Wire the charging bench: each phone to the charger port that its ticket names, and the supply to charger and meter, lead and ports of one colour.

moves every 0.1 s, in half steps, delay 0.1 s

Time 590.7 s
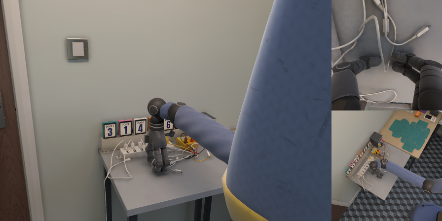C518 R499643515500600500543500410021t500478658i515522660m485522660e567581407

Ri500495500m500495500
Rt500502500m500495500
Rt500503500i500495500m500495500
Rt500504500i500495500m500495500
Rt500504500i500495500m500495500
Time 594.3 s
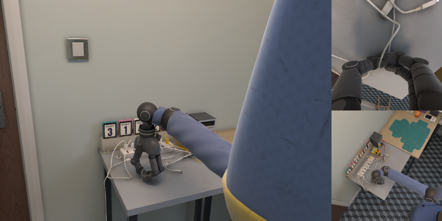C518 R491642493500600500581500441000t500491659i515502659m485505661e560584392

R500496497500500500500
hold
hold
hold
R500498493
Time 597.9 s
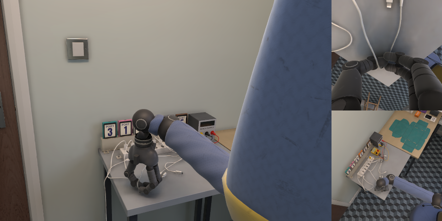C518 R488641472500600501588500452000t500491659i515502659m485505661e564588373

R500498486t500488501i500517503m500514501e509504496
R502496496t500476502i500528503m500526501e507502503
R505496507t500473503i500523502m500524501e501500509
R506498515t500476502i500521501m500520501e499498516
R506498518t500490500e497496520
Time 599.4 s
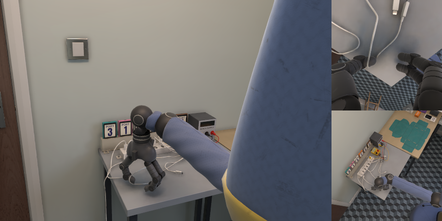C518 R487638476500600500588500452050t500463660i515535662m485535662e562587377

R503448508e484494502
R506462505e492496506
R504480502e497498507
hold
hold
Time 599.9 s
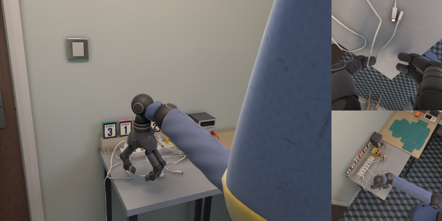C518 R487630478500600500588500452050t500463660i515535662m485535662e560587377

hold
hold
hold
hold
hold
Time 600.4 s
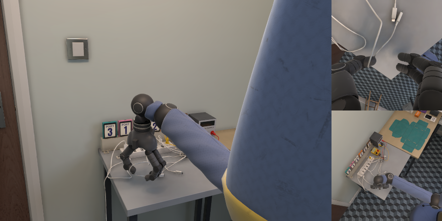C518 R487630478500600500588500452050t500463660i515535662m485535662e560587377

hold
hold
hold
hold
hold
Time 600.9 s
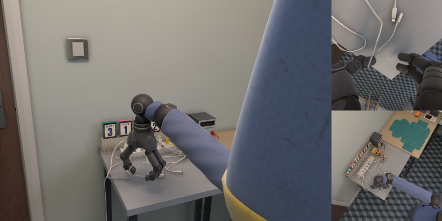C518 R487630478500600500588500452050t500463660i515535662m485535662e560587377

hold
hold
hold
hold
hold
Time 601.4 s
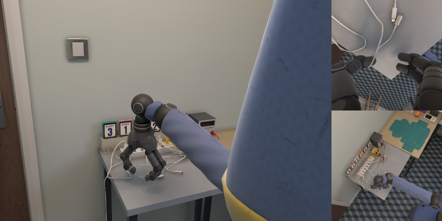C518 R487630478500600500588500452050t500463660i515535662m485535662e560587377

hold
hold
hold
R504498492500508500500t500497506i500508512m500509512
R509500489500518500500t500484516i500511514m500511514
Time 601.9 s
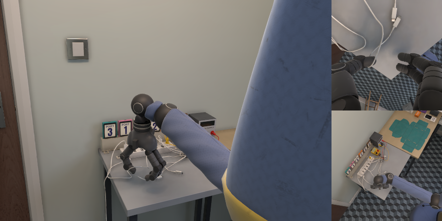C518 R487630478500600500588500452050t500463660i515536662m485535662e560587376

R513498484500528500500t500480515i500519513m500519513
R514496482500532500500t500475510i500522507m500522507
R513498481506536505500i500518503m500518503
R515502480511536509500
R518504480514532512500
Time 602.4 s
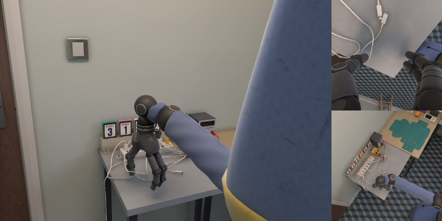C518 R491630474498600503571504430106t500434677i515563678m485563678e569590372

R516504481515526514500
R517506486515514514500
R516506488514504512500
R516504491514500512500
R514504492516500513500
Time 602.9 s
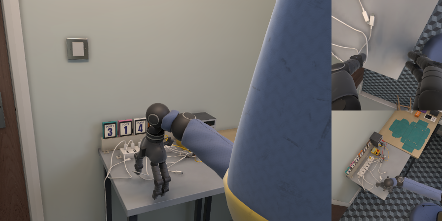C518 R495632471488598517559520422109t500433677i515565678m485565678e589594368

R513506494516500513500
R510508493514500512500
R507506493509500509500
R504502492
R503504493
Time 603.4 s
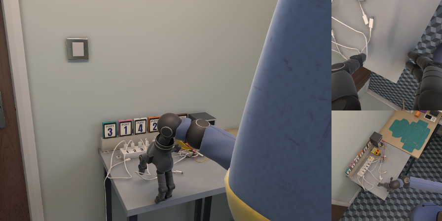C518 R497633470480594528556534424109t500433677i515564678m485565678e608594373

R503504493i500503500
R503504493i500504500
R503504493i500506500
R504504492i500508500
Ri500510500
